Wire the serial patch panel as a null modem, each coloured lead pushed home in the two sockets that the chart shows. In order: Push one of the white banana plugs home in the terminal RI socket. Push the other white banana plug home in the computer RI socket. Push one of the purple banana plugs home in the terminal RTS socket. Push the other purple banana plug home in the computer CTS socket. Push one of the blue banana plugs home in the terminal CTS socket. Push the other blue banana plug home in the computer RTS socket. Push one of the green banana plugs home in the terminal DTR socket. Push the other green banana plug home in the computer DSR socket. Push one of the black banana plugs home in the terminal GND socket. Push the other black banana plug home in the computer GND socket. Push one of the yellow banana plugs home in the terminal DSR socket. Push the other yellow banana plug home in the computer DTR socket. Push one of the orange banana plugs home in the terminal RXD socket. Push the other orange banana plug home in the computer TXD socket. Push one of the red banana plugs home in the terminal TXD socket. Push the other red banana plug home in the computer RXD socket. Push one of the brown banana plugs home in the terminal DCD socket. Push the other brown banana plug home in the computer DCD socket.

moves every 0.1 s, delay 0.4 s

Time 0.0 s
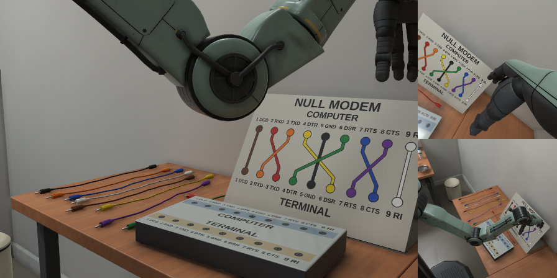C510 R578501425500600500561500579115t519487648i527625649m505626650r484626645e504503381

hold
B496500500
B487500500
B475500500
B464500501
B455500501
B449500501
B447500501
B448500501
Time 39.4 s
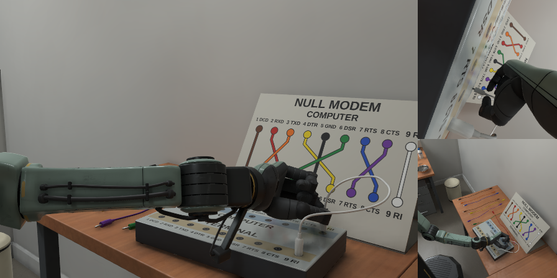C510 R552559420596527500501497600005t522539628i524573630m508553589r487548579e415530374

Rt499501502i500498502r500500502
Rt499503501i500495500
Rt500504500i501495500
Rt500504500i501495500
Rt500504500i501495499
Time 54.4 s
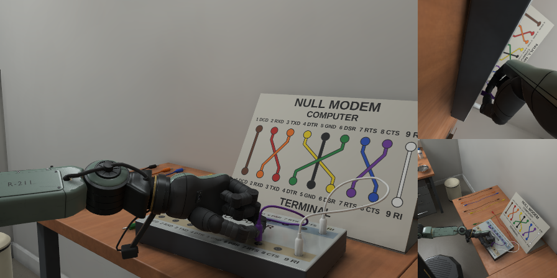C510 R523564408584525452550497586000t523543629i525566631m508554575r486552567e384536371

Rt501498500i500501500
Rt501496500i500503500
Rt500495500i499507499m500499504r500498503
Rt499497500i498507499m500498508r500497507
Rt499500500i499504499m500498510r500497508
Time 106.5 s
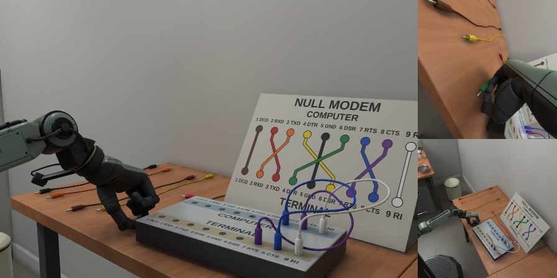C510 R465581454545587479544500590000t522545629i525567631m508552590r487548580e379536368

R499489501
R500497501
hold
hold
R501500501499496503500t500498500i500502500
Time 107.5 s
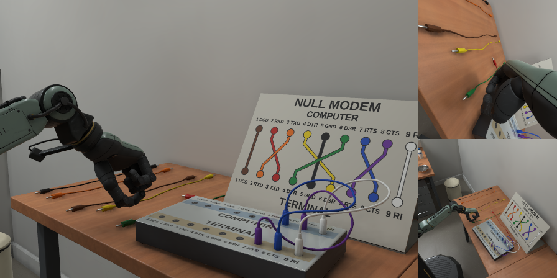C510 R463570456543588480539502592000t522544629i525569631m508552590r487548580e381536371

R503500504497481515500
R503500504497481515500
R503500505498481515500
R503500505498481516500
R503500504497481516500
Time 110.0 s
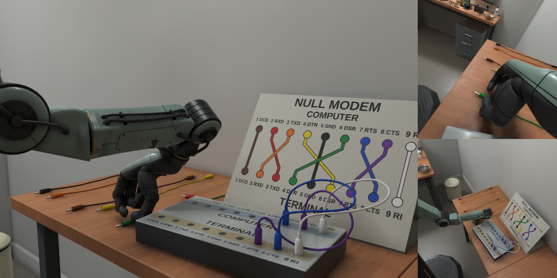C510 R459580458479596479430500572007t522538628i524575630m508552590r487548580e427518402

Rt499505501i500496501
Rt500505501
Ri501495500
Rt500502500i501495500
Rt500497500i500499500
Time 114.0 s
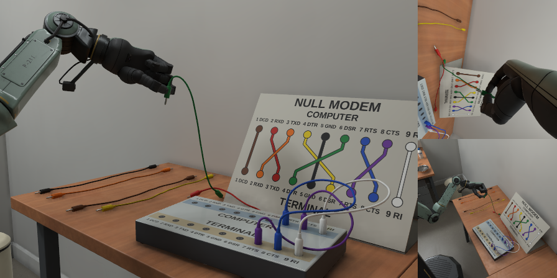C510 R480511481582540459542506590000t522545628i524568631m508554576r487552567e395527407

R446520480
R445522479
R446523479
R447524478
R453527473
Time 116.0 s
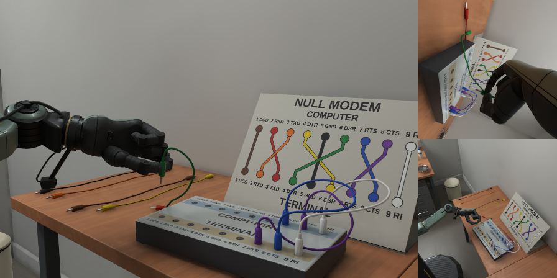C510 R484545433583527451551496586000t523545628i527567631m508554576r487552567e375536362

R507519496
R502508499t503515492i501486491
Rt503513493i500487492
Rt503509496i501491495m500500499r499500499
Rt502507496i501494496
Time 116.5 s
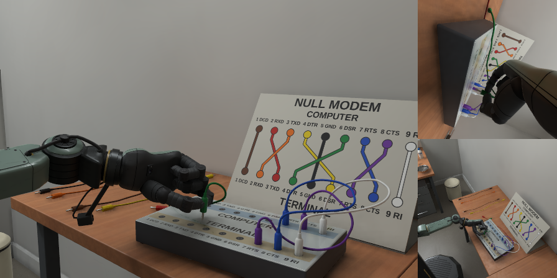C510 R501559424583527452551496586000t523545628i527567631m508554576r487552567e376536365

hold
hold
hold
hold
hold
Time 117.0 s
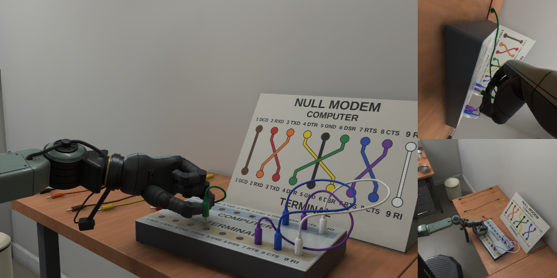C510 R501560424583527452551496586000t524544629i525567631m508554575r486552567e376536365

hold
R497487502
R491475505
R476472514
R462473523t501509496i501492496m500500501r501500501
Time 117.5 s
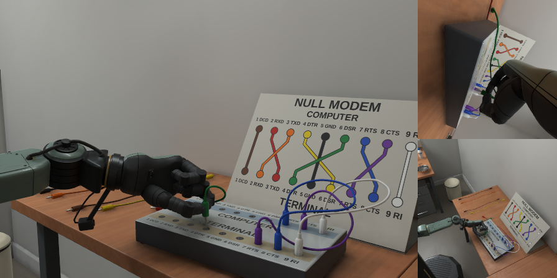C510 R501560424583527452551496586000t524544628i525567630m508554575r486552566e376536365

R455475528t502511495i502490495
R453478529t502514493i503488493
R452479529t502515492i503486492
R451478530t502517490i502484490
R451478530t502516491
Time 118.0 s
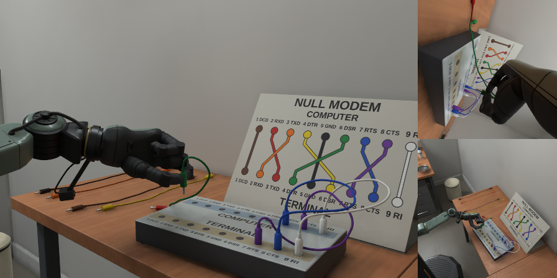C510 R488547431584527452551495586000t524544628i525568631m508554575r486552567e375536363

R450478531499501500500i499484490
R450478531
R450478531
R450478531
R450478530
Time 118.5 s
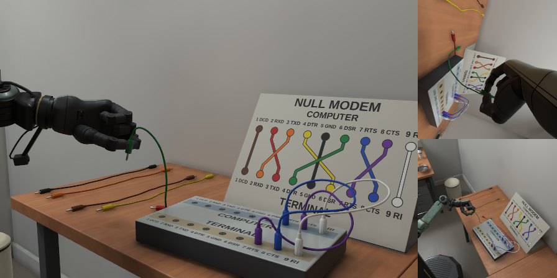C510 R461534448584527453550496586000t524545628i529567631m508554576r487552567e379536366

R450478530
R450478531
R453479529
R461482524
R494496504
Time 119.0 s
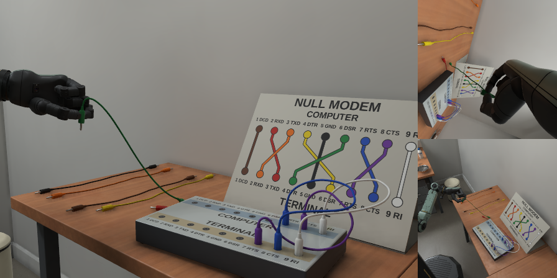C510 R434522465584526452550496586000t523545628i526567631m508554576r487552567e378535383

R532512482t504515491i501486491
R551520470t504513492i501487492
R552521468t504510494i500490494m500500499
R550521469t503512493i499488492
R549521470t503514492i501487492
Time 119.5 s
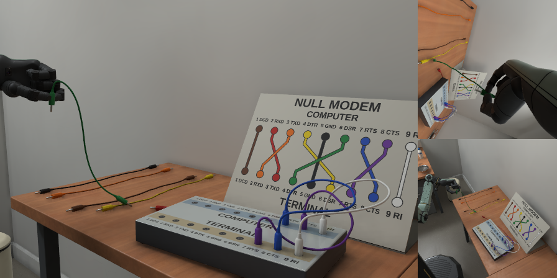C510 R419516474583526452551496586000t523545629i526567631m508554576r487552567e372531399

R549522470t503516491i501486491m500500501
R551522469t504517491i502485491m500500501
R551521469500499500500
R550521470t503517490i499484489
R549521470i502485491
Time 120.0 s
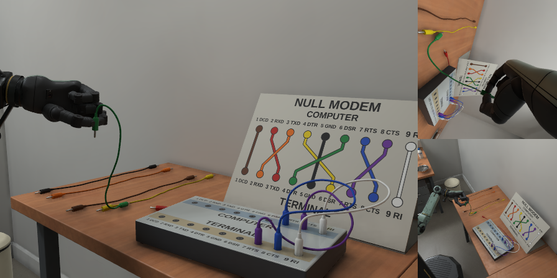C510 R447528456583527451551497586000t524544628i525567631m508554575r487552567e380536378

R548521471
R547521471
R547521471
R544526473
R539532476
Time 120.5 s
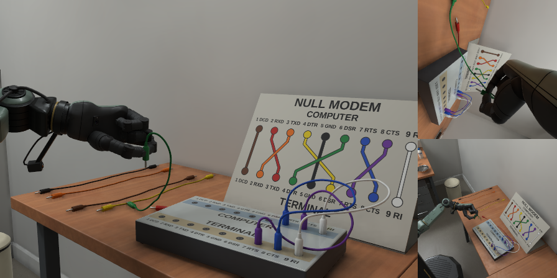C510 R475539439583527451551497586000t524544629i525567631m508554576r487552567e378536365

R527532484
R514527492
R505517497
Rt502515491i501487492
R500501500t502510494i500491495m500500499r499500499
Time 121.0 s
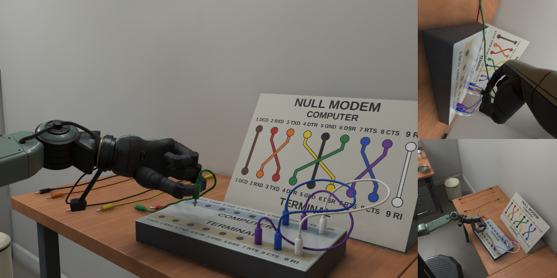C510 R499554425583527451551497586000t525544629i526567631m508554576r487552567e376536365

Rt502508496i500494497
hold
hold
Rt501508496m500500501r500500501
hold
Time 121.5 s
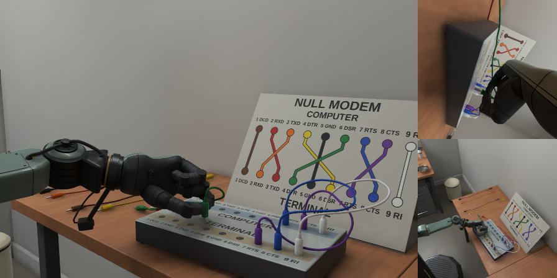C510 R501560423583527452551497586000t525544629i525567631m508554575r486552567e376536365

hold
R500501500498500499500
R500502500496500499500
R500503500495499498500
R500504500495499498500
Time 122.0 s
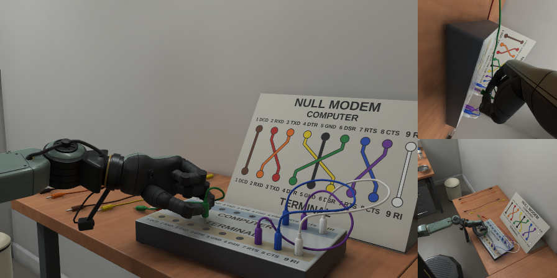C510 R501560423583527452551497586000t525544629i525567631m508554576r486552567e376536365

R500505500496499499500
R500505500498500499500
R500505500
hold
hold
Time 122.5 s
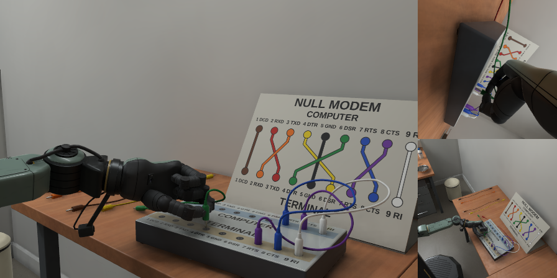C510 R501561423585521451550502587000t525544629i525567631m508554576r486552567e377536366

hold
hold
R500501500
R500505500
R500509500i501493496
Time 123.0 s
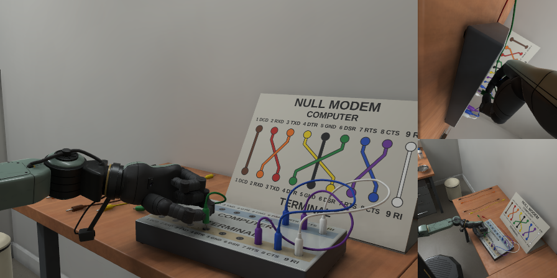C510 R501562424585520451550502587000t525544629i525567631m508554576r486552567e377536366

Rt501510495i502491495
Rt501508496i502492496
R500501499t500503499i500497499
R500500499t500499500i499500500
Ri499501500
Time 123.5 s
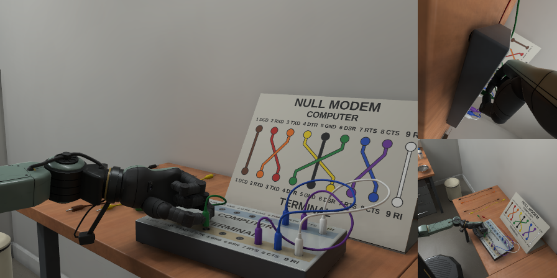C510 R501564424585520451550502587000t524544629i524568631m508554576r486552567e377536366

Rt500499500i500501500
Rt500499500i500501500
Rt500496500i500503500
Rt501495500i500505499
Ri500505499
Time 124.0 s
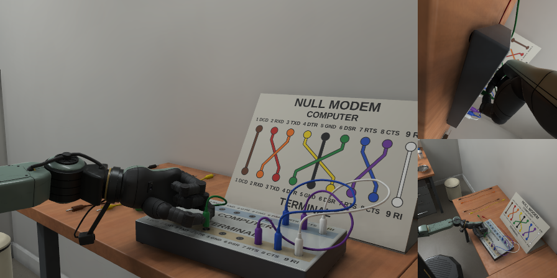C510 R501564424585520451550502587000t524543629i524569631m508554576r486552567e377536366

Rt500499500m500499504r500498503
R500498500t498500500i499501500m500498508r501497507
R501493500502500501500i500499500m500498509r501497508
R502488500505501502500t498501500m499499510r501498509
R502487501506501503500t499503499i500499499
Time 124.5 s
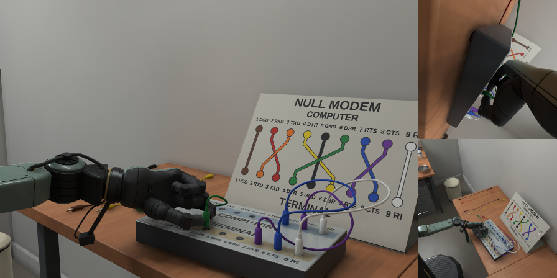C510 R501564423585520451550502587006t525539629i524574631m508554576r486552567e377536366

R501489501506501503500t500505498i500497498m500500501r500500501
R500493501t500500499i500499500m500501501r500500501
R500497500501500500500t500501499i500497499m500500499r500500499
Rt500503499i500496499m500500497r500501497
Rt500500501i500500501m500500501r500500501
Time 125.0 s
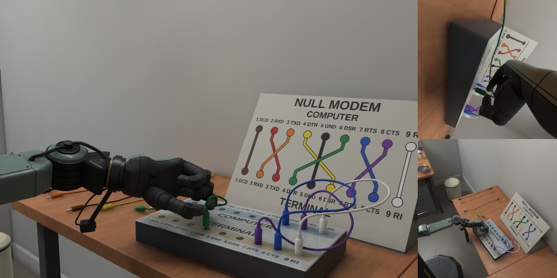C510 R502560424583526451551498586003t522540628i524574630m508552589r487548579e377536366

Rt500502501i500497501
Rt500502502i500497502
Rt500503501
Rt500504500i501495500
Rt500504500i501494500
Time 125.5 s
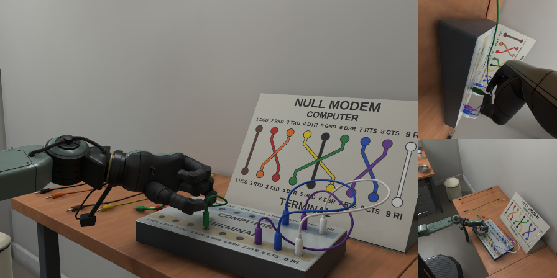C510 R502558424583528452551496586000t522543628i524571630m508552587r487548577e377536366

Rt500504500
R500501500t500504500i501495499
R500502500t500505499i501494498m500500501
R500505500t500504497i501495497
R500509500t501510494i502489493m500500497r500501497
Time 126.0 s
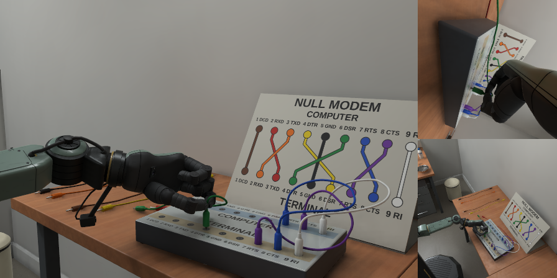C510 R502559424583528452551497586000t523547629i525565632m508552589r487548579e377536366

R500513500t503517489i503483488r500500496
R500515500t503518489i503482488m500500496
R500513499m500500496r500500497
Rm500500496r500500497
Rm500500496r500500497
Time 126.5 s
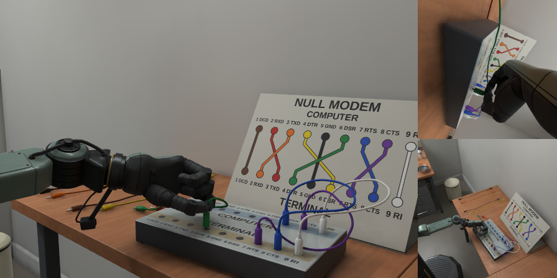C510 R502560424583527452551496586000t522548629i527564632m508552588r487549578e377536366

Rm500500496r500500497
R500508499r500501497
R500504499t503512493i503489492m500500501r499500500
R500499499t502500498i501501497m500498504r500500505
R500498499t501492500i499509499m500500509r500499507
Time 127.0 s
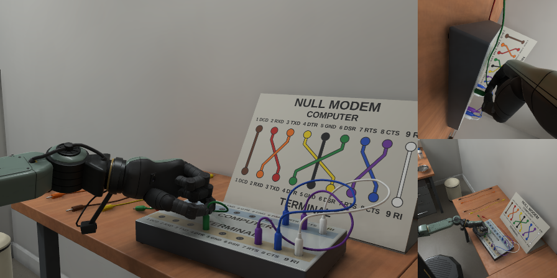C510 R502561424583527452551496586000t521548629i525563631m508552582r487548573e377536366

R500499500t501499500i500502500r500500507
R497497502t501496501i499504501
R493494504t500498500i499502500m500501502
R489487506t500494500i499506500
R487478509501500501500t500493500i499507500
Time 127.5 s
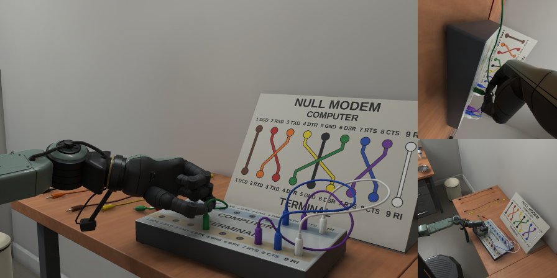C510 R502561424583528452551497586000t522545628i525568630m508551586r487548577e377536366

R481474516504500507500
R477476524507500513500
R478487528510500518500
R482499528512500521500
R485504529512500522500
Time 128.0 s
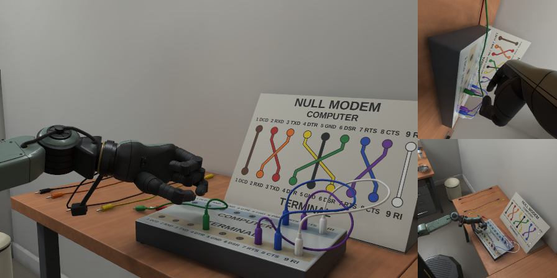C510 R496554427582530452551496586006t522539628i524575631m508553590r486549579e376536365

R485505528512500523500
R485505528513500523500
R485506527513500522500
R485506527513500522500
R486506527513500523500
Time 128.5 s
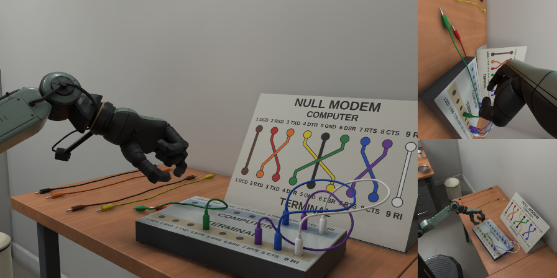C510 R486551441568562461552497585008t522537628i523576631m508553590r486549579e382536372

R487506527513500523500
R486509527513500522500
R486517527512500521500
R486523526511500520500
R489523520509500515500
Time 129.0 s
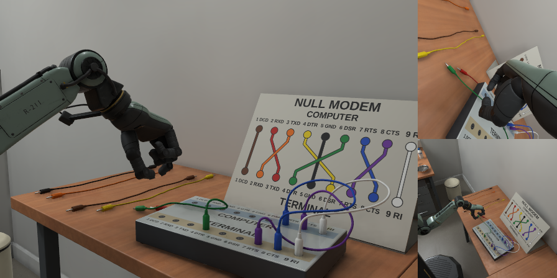C510 R475556459531594482552499585008t522537628i523576631m508553590r486549579e391535382

R493519514506500509500
R496511506503501504500
hold
hold
R500500500
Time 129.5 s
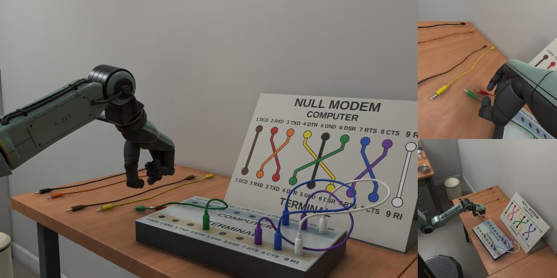C510 R466566473497600501552501585008t522537628i523576631m508553590r486549579e397533386

R500502501
R498510504501504500500t500501500i500499500
R495519507501509500500
R493524507500510500500
R495523507501509500500
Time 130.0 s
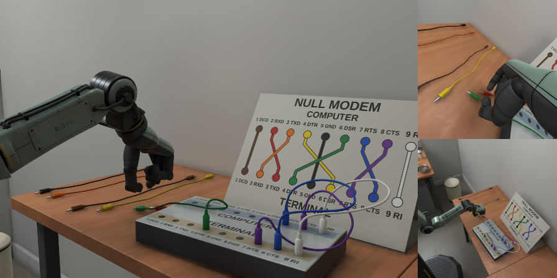C510 R465568475495600502553500585008t522537628i523576631m508553590r486549579e397533386

R498519504501506500500
R500514500
R501507499
R500502499
hold
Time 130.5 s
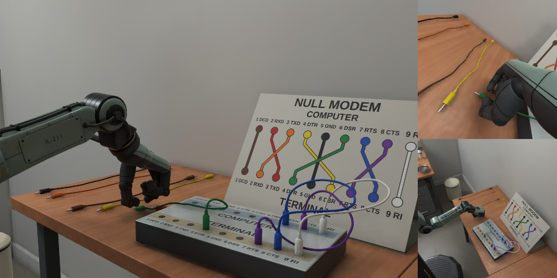C510 R463579478495600504565500576007t522538628i524575631m508553590r486549579e394534385

Ri500498500
R500500500t500503500i501495500
hold
Rt500503500i501495500
Rt500503500i500495500
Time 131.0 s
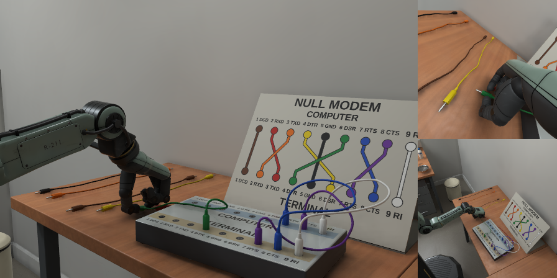C510 R463581478495600505565500576007t522538628i524575631m508553590r486549579e394534385

Ri500495500
Rt500499500i500499500
Rt500505497i501495496m500500498r500500499
Rt501512493i502489492m500499496r500500496
Rt502517491i503485491
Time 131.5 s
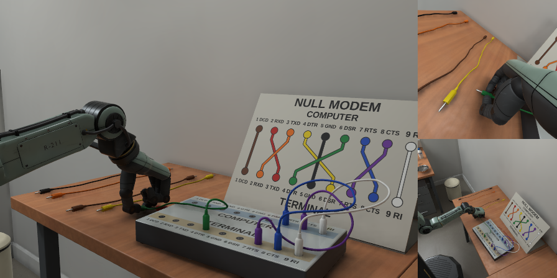C510 R463581478495600505565500576001t522541629i524569631m508553590r486549579e394534385

Rm500500496r500500496
Rt503516493i503485493m500500496r500500497
Rm500500496r500500497
Ri502486492m500500496r500501497
Ri503485491m500500496r500501497
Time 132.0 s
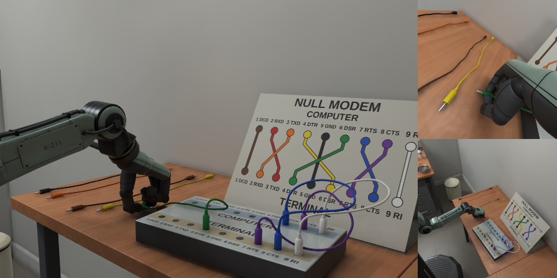C510 R463581478495600505565500576000t522543627i525567629m508552586r486549576e394534385

R500498500500500499500
R501488500499499497500m500500496r500501497
R502476498497498494500
R507463494495496488500
R512455490493493483500m500502499r500501498
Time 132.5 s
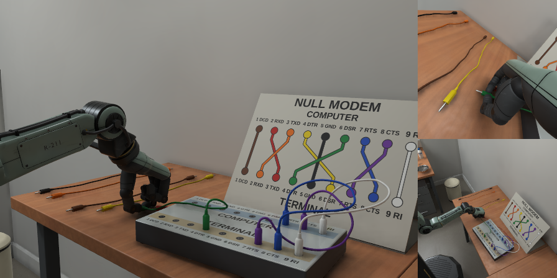C510 R463581478496600505565499576000t522543628i525567631m508552580r486550571e394534385

R516453487492492480500
R519455486491492479500
R521458484491492479500
R523461482491492479500
R525468479491492479500
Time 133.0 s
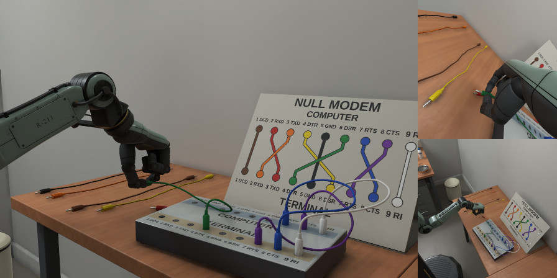C510 R468563474517598497558492581000t522543628i526567631m508553576r486551568e393534385

R527472477491491479500
R530478475491491478500
R532483473492492478500
R535486471492492478500
R537488470492492479500
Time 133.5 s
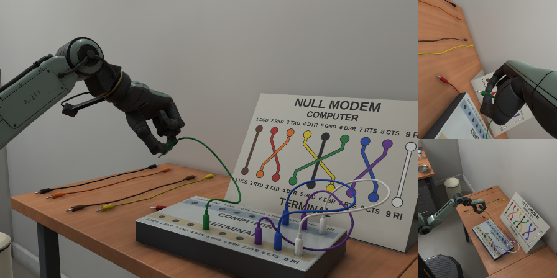C510 R482541464556582488539487591000t522543628i526567631m508554576r486551567e392534384

R540491468493493481500
R544495466493494484500
R546499466495495487500
R547501467497497491500
R548504467497498493500
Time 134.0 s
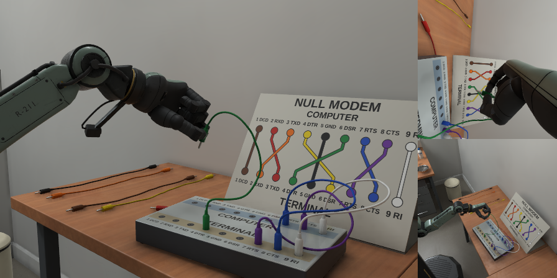C510 R503531448585551489519490598000t522543628i526567631m508554576r486551567e389535376

R547506470497498494500
R541514478498498495500
R531522490498498495500
R505530510
R481536526499500499500
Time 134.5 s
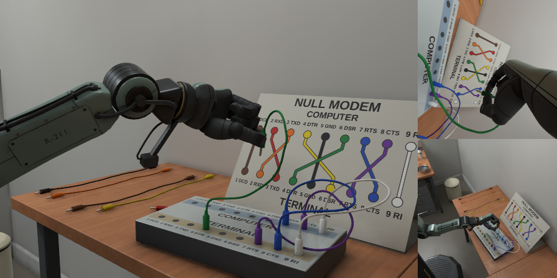C510 R530531429594533492510495599000t522543628i526567631m508554576r486551567e396535375

R474542527
R480543520
R489535511
R494525504
R497513501
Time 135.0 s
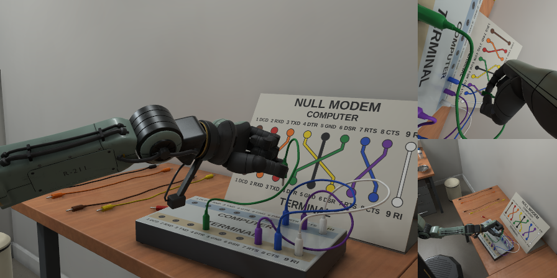C510 R535546432596527493508496600000t522543628i526567631m508554576r486551567e400534375

hold
hold
hold
hold
R501501501502500498500
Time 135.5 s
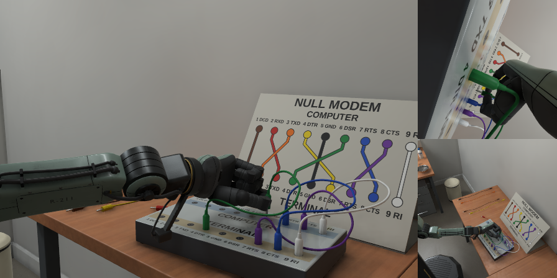C510 R531560435596527493508497600000t522543628i526567631m508554576r486551567e396535375

R502502501504501497500
R502504501504501496500
R502504500503501496500
R501506499
R500506499t504515492i502485490
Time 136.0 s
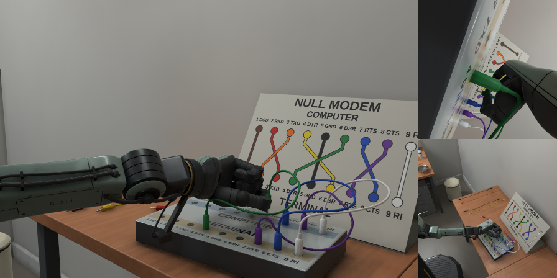C510 R531560436596526494508494600000t522543628i526567631m508554576r486551567e396535375

hold
R499502500
hold
hold
hold
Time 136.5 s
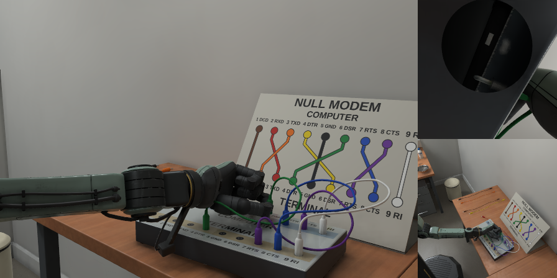C510 R532563436597522493509491599000t523543628i526566630m508554576r486551567e396535375

hold
R499505501
R499509501
R499507501
Rt503512494i502489493
R499502501t501504498i500496498
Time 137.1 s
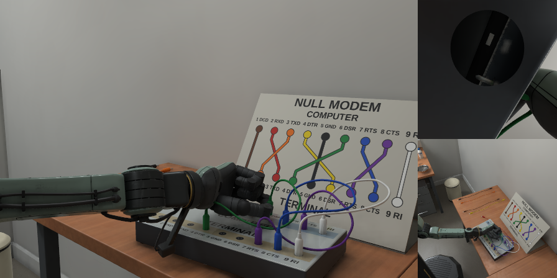C510 R532563435597522493509491599000t523543628i526566630m508554576r486551567e397535375

R499501501t500499500i499500500
Ri499501500
R500499500t501499500i499501500
Rt501499500i500501500
Rt501497500i499503500
